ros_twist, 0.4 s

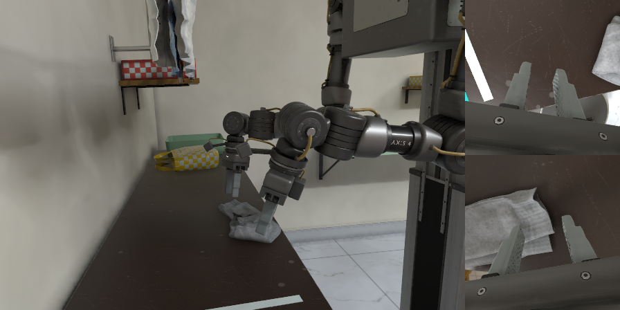R 468 -201 848, 15 11 -98, 19 -98 -8, 47. L 459 167 897, 30 -16 -94, -45 -89 0, 28. Base. Camera 605 752 1162, -15 -97 -20, -99 16 -4

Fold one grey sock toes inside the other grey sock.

right_twist: {linear: {x: -0.002, y: 0.008, z: -0.011}, angular: {x: 0.00, y: 0.00, z: 0.00}}
right_gripper: {position: 0.047}
left_twist: {linear: {x: 0.000, y: 0.000, z: 0.000}, angular: {x: 0.00, y: 0.00, z: 0.00}}
left_gripper: {position: 0.028}
cmd_vel: {linear: {x: 0.000, y: 0.000}, angular: {z: 0.000}}
